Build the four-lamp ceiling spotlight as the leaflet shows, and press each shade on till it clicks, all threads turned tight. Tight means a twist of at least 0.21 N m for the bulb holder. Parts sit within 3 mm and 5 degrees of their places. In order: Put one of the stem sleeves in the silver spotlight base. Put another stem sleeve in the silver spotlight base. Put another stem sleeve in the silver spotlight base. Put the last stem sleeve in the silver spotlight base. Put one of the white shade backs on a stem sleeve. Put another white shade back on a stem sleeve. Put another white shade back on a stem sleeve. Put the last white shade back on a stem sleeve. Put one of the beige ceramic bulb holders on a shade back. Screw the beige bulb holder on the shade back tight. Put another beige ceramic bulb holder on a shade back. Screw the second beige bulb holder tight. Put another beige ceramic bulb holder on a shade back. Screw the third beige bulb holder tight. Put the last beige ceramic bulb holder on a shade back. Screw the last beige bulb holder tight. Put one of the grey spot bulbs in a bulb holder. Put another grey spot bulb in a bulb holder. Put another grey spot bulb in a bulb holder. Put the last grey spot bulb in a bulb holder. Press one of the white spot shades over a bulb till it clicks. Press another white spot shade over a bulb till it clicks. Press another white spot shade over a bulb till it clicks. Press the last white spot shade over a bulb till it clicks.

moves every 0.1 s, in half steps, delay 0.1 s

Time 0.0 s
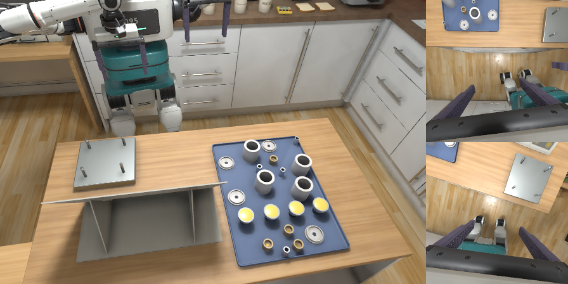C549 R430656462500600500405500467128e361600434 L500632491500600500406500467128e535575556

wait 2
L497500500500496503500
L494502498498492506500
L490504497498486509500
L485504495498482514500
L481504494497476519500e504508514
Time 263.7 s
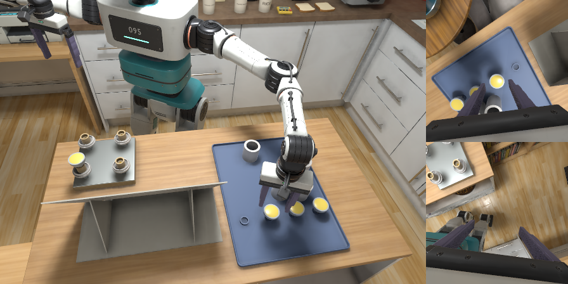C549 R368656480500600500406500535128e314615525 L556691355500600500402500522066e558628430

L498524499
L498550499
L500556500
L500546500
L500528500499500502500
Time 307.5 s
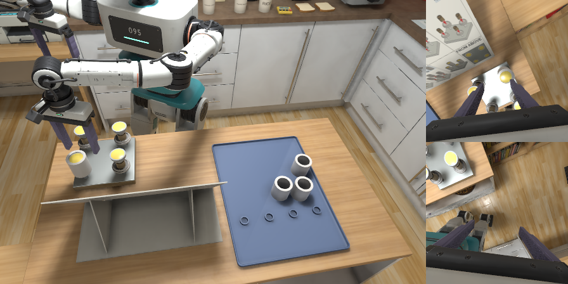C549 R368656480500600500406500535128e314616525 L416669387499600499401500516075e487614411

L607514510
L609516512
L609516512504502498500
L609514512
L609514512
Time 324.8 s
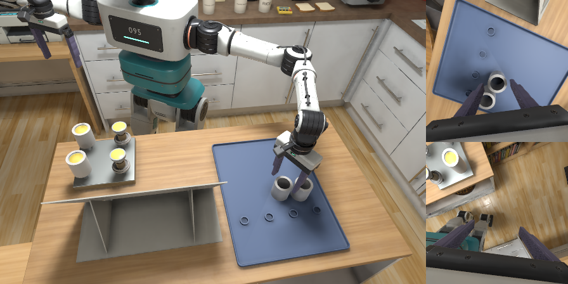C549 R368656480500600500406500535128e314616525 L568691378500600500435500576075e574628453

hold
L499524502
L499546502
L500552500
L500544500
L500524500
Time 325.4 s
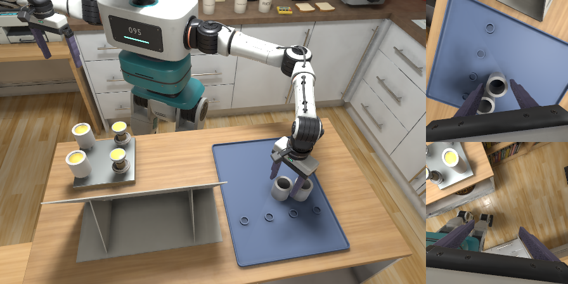C549 R368656480500600500406500535128e314616525 L568700378500600500435500576075e574629453

L500508500
hold
L500500500500500500473
hold
hold
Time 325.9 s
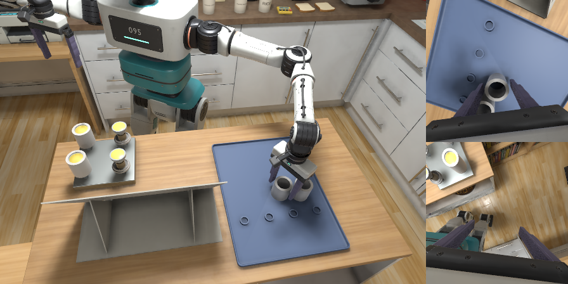C549 R368656480500600500406500535128e314616525 L568703378500600500435500576075e574629453

hold
hold
hold
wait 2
L496482502
L489462501
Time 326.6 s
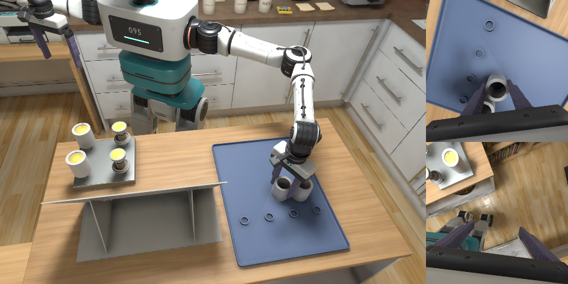C549 R368656480500600500406500535128e314616525 L567701378500600500435500576058e574628453

L466444503
L444438504
L423444507
L407456507
L400466509
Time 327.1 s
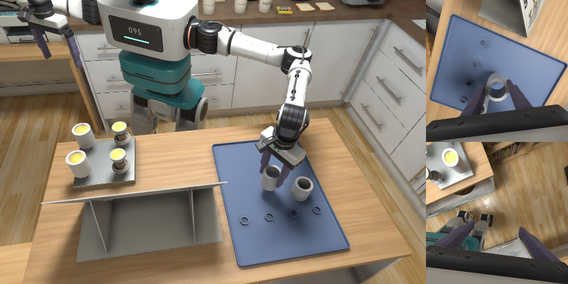C549 R368656480500600500406500535128e314616525 L551687380501600500435501576058e573628451

L394472509
L394476509
L394478509
L396478508
Re501500498 L396478508e467490453
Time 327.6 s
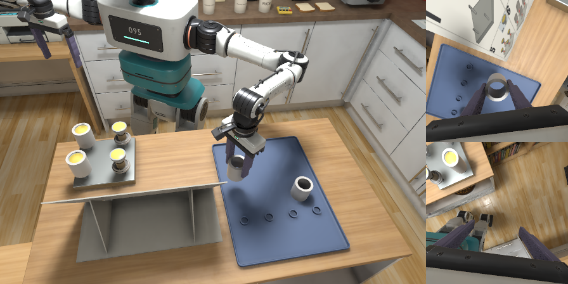C549 R368656480500600500406500535128e314616525 L522680383501600500435501576058e567627441

L396476511
L396476511
L396478508
L396478508
L394476509
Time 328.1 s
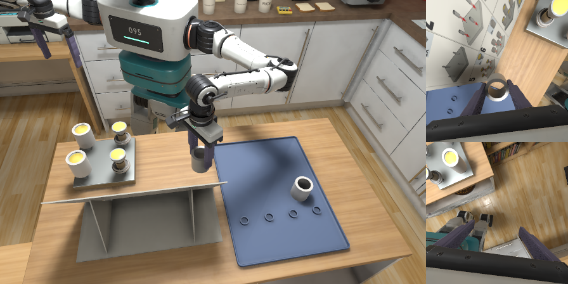C549 R368656480500600500406500535128e314616525 L494674385501600500435500576058e554625426

L394476509e435484452
L396478508e430480456
L396478508
L397478509
L396476511e419462472
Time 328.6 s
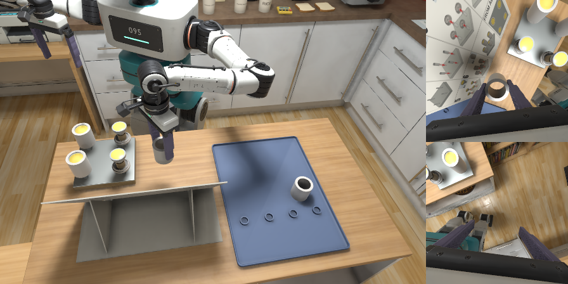C549 R368656480500600500406500535128e314616525 L465667388501600501435500576058e532620414

L394478509e418456479
L396480508
L401488507499500502500
L411496505
L437508506
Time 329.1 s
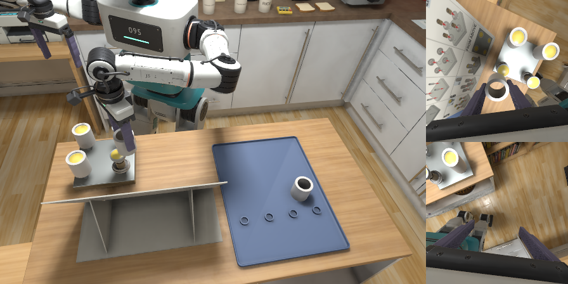C549 R368656480500600500406500535128e314616525 L438663391501600500435500576058e508613409

L462516504
L483514501
hold
hold
hold
hold
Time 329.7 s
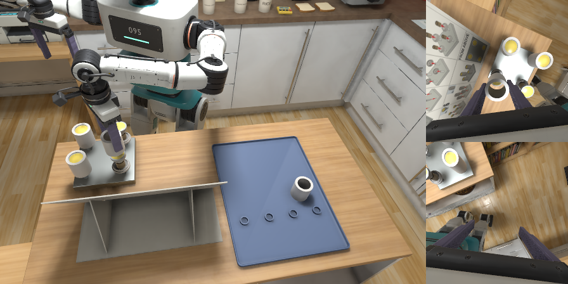C549 R368656480500600500406500535128e314616525 L433666391500600500435500576058e504614409

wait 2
L500512500
L502526501
L502530501
L500526500
L500522500
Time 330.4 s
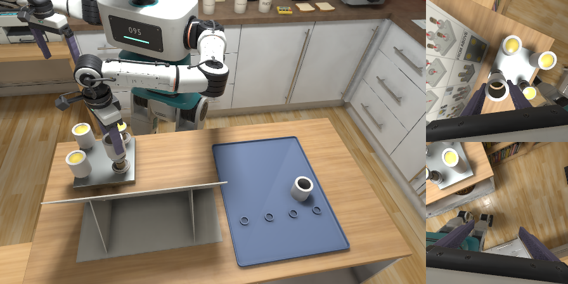C549 R368656480500600500406500535128e314616525 L433671391500600500435500576058e505617408

L500524500
L500534500
L500546500
L500548500e508516499
L500544500
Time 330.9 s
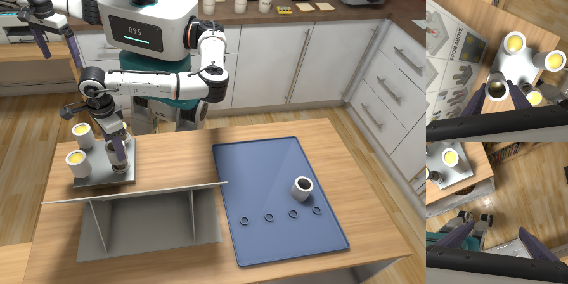C549 R368656480500600500406500535128e314616525 L433680391500600500435500576058e506622408

L500530500
L500516500
hold
hold
L500500500
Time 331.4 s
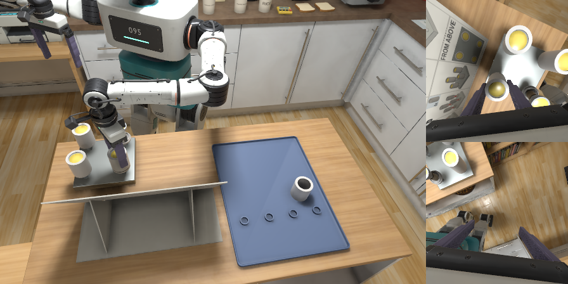C549 R368656480500600500406500535128e314616525 L433686391500600500435500576058e506623408

hold
L500502500
L500510500
L500520500
L500524500
L501532498
L501532498
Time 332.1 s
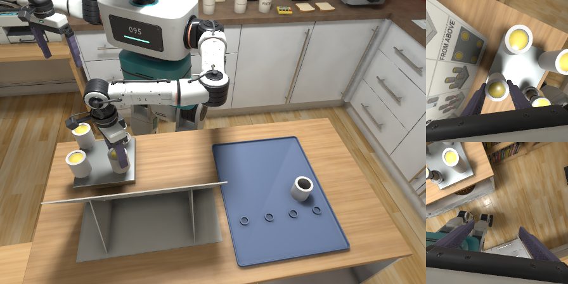C549 R368656481500600500406500535128e314616525 L433687392500600500435500576058e506624408

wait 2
L501520498
L501510498
L501502498
L501496498
hold
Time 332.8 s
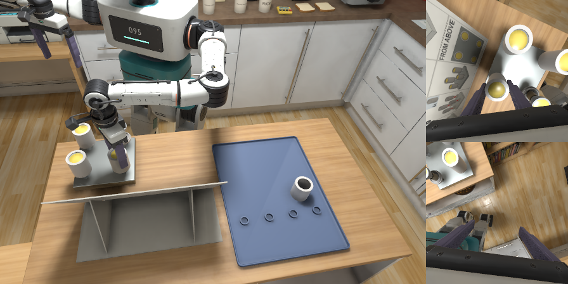C549 R368656480500600500406500535128e314616525 L433687391500600500435500576058e506624408

hold
L501498498
L501500498500500500517
hold
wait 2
L499498502
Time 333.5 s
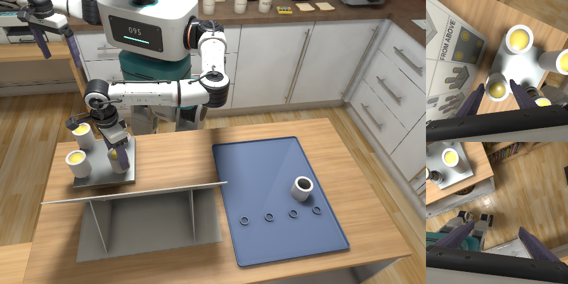C549 R368656480500600500406500535128e314616525 L433687391500600500435500576075e506624408

L499482502
L500460500
L502434501
L508420499e499456504
L539434497501496498500
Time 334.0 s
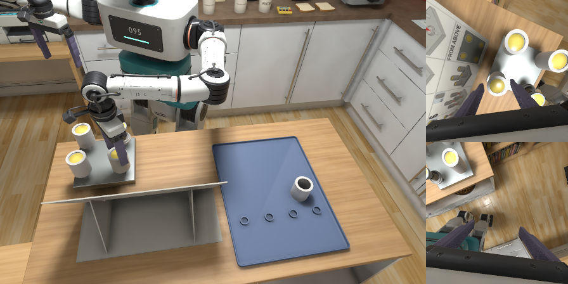C549 R368656480500600500406500535128e314616525 L433676391500600500435500576075e506618408

L576460494501490498500
L599490493500488500500
L604508492500488500500
L604516492501488498500
L606516494501488498500e593512533
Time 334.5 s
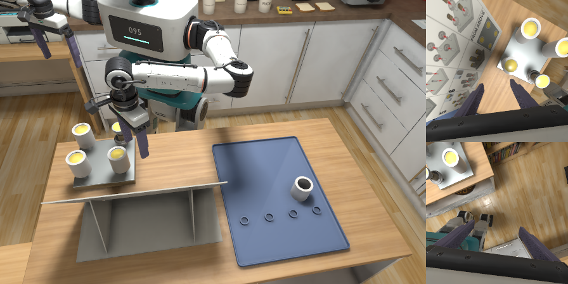C549 R368656480500600500406500535128e314616525 L456670389500600499428500569075e529619412

L607516492500488500500e586508538
L607516492500488500500
L607516492501488498500
L606516494501488498500
L604516492501488498500
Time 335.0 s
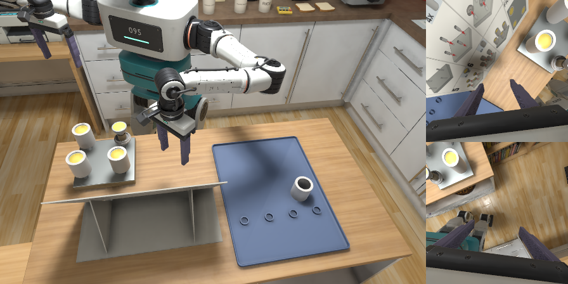C549 R368656480500600500406500535128e314616525 L485674387499600500421500561075e552622425

L606516491501488498500
L606516491501488498500
L607516492500488500500
L607516492498488499500
L607516492500488497500
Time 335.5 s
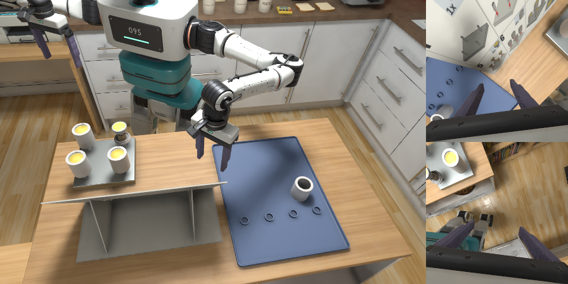C549 R368656480500600500406500535128e314616525 L514679384499600500414499551075e566626440

L604516492501488498500
L606516491500488500500
L607516492498486499500
L607516492498486499500
L606514491500488497500
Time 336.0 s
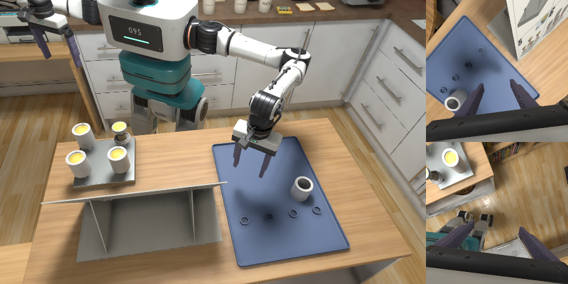C549 R368656480500600500406500535128e314616525 L543683382499600500409499541075e573627451

L607516492500488497500
L604516492500488500500
L604516492500488500500
L599516493498488499500
L589516492500488497500
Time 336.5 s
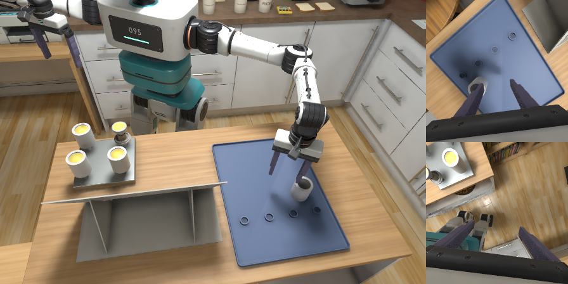C549 R368656480500600500406500535128e314616525 L572688379499600500405499530075e575628454

L566518494500492497500
L539518494
L518512497498498499500
hold
L500500500
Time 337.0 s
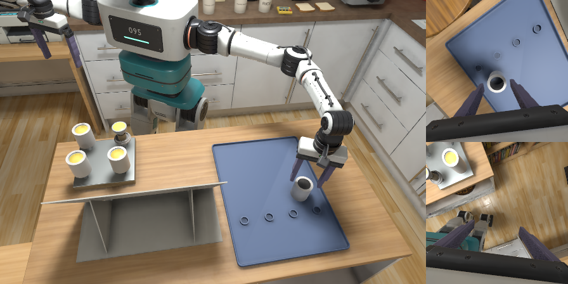C549 R368656480500600500406500535128e314616525 L585691378499600500403499525075e574628453

hold
hold
L499524502
L499546502
L500552500
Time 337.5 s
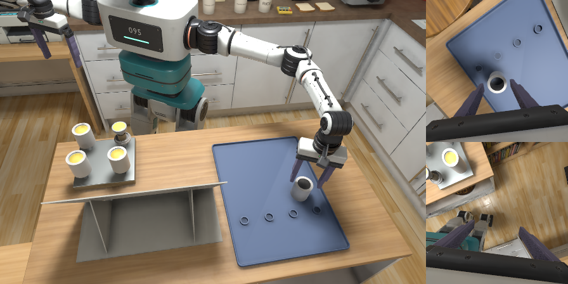C549 R368656480500600500406500535128e314616525 L584695379500600500403500525075e574628453

L498544499
L500524500
L500506500
hold
L500500500500500500473
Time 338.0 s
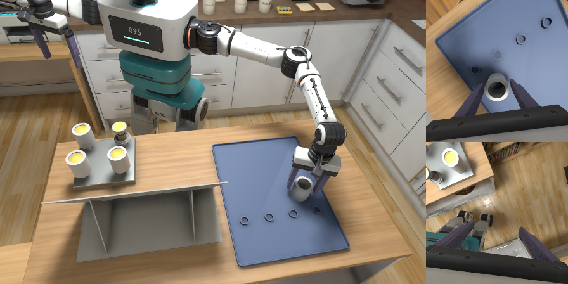C549 R368656480500600500406500535128e314616525 L584702378500600500403500525075e574629453

hold
hold
hold
hold
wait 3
L489486504
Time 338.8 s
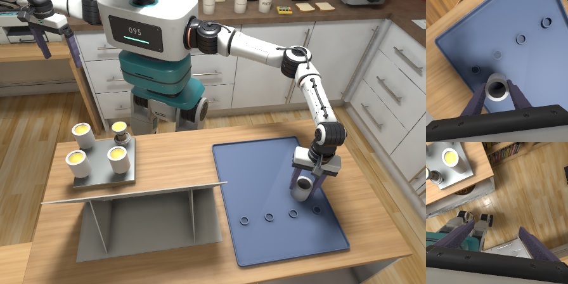C549 R368656480500600500406500535128e314616525 L584702378500600500403500525057e574629453

L474472506
L449464514500498500500
L425464520500496500500
L410468525500494500500
L401472526502494501500
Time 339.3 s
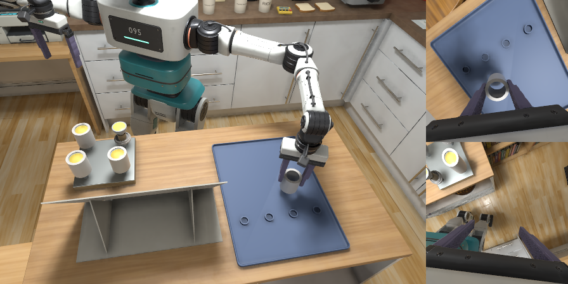C549 R368656480500600500406500535128e314616525 L569694383501600499402501522057e576627458

L398474526502494501500
L397474527503494503500
L397476527503494503500
L396476526500494503500
L396476526500494503500
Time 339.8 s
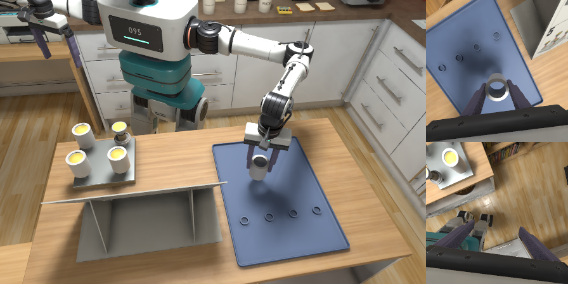C549 R368656480500600500406500535128e314616525 L541687390501600499401501516057e576627457

L397476527502494501500
L397476527502496501500
L398476526502496501500
Re500502500 L398476526502494501500e472496447
L397476527502494501500
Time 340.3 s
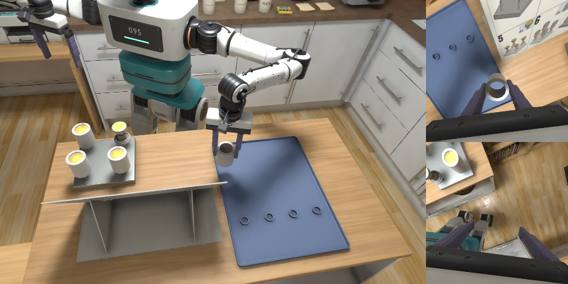C549 R368656480500600500406500535128e314616525 L514680398501600500401501511057e570628445

L398476526502494501500
L400478527502496501500
L398476526500496503500
L399476529500494503500
L400476527500494500500
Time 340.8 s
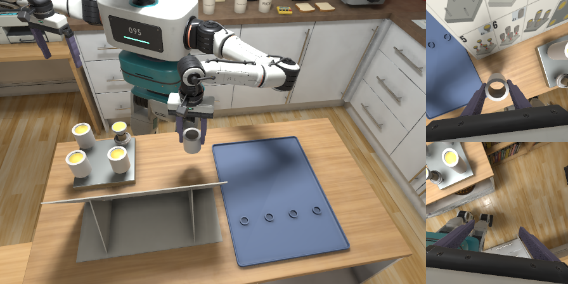C549 R368656480500600500406500535128e314616524 L486674406500600500400500506057e555626427

L398476526500494500500
L398476526502494501500e415478445
L398476526500494503500e416462457
L398476526500494503500e414452465
L398476526500496503500
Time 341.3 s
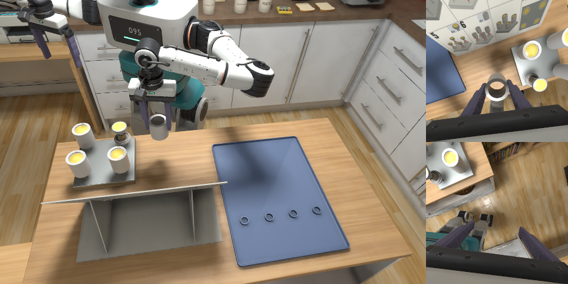C549 R368656480500600500406500535128e314616524 L459667413501600500400501500057e531617414

L398476526499496502500
L400480527500494500500
L404486526502494501500
L414496523500496503500
L439508516
